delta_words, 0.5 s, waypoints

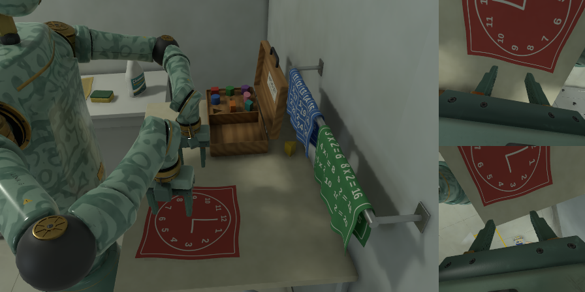R -128 610 576, 0 100 7, 99 1 -10, 67. L -104 689 835, 0 100 0, -100 0 1, 53. Base. Camera 805, -2 60 80, 100 4 0

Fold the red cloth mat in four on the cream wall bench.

R right 19 down 135 away 21 tipnear 4 ccw 6 close 17 L left 4 down 57 near 2 ccw 1 close 3 B500500500
